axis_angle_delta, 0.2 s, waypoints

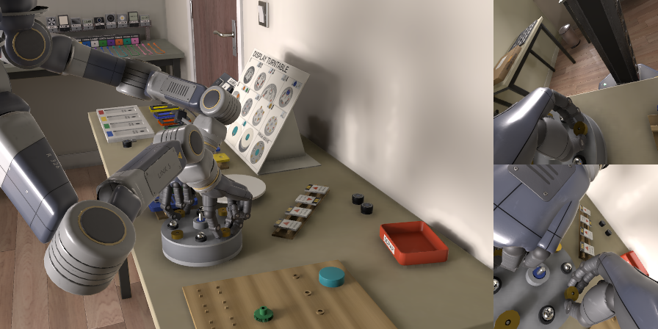R 460 -47 63, -1 0 -100, 80 60 -1, 16, tips 16 31 123, 23 63 124, 6 61 124, -10 40 63, -21 40 57. L 379 56 64, 0 0 -100, 80 60 0, 15, tips 14 -32 124, 24 -63 125, 6 -61 124, -10 -40 63, -21 -39 57. Base. Camera 345 -1062 596, 15 92 -36, 99 -17 -2

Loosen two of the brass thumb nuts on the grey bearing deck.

right position: 0.1 0.0 0.0; rotation: 0.00 0.00 1.00 20.1; gripper: 0.1; thumb: 0.1 1.7 -0.5; index: -0.1 -0.9 -0.2; middle: 0.0 -0.5 -0.2; ring: 0.0 0.0 -0.2; little: 0.0 0.0 -0.2
left position: 0.0 0.0 0.0; rotation: -0.01 -0.02 1.00 20.2; gripper: 0.0; thumb: 0.3 -1.6 -0.4; index: -0.2 1.0 -0.3; middle: 0.0 0.5 -0.2; ring: 0.0 0.0 -0.2; little: 0.1 0.0 -0.3
base: 0.0 0.0 0.0
